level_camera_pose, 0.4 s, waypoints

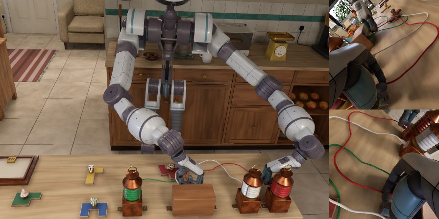R 158 998 1017, -10 99 -13, 99 9 -6, 0, tips 24 48 133, 27 68 136, 9 54 85. L 532 999 1045, -12 98 -14, 98 14 16, 0, tips 24 -48 133, 28 -68 136, 9 -54 85. Base. Camera 1035, 3 51 86, 100 -5 0
R540750504490599487599509494000t500500500i500500500m500500500 L633750511488598486598514516000t500500500i500500500m500500500 B500500500

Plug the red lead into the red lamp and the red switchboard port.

R540750503490599487599509494000t501503499i500497498 L633750510t501497499i501503498
